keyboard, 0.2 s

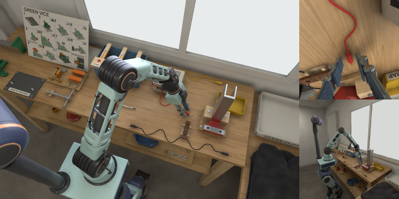R 176 1059 526, 40 90 -18, 40 0 92, 34. Base. Camera 1091, -1 87 49, 100 1 0

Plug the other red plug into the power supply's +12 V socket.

> d1 f5 q1
